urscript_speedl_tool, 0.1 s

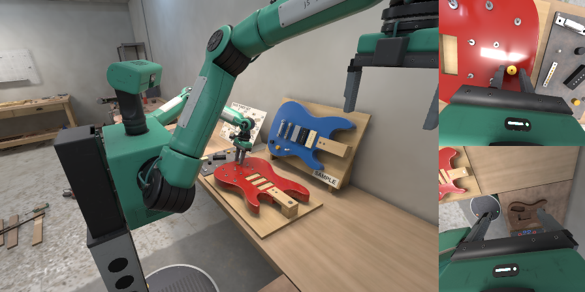R 272 113 346, 0 100 0, 49 0 -87, 110. L 72 567 1036, -25 96 -14, -49 0 87, 33. Base. Camera 655, -3 41 91, 100 6 0

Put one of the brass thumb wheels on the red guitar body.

speedl(in_tool([0.000, 0.000, 0.000, 0.00, 0.00, 0.00]), a=5) # right
rq_move(0) # right
speedl(in_tool([0.014, -0.001, -0.032, 0.28, -0.47, -1.00]), a=5) # left
rq_move(178) # left
set_base([0.000, 0.000, 0.00])
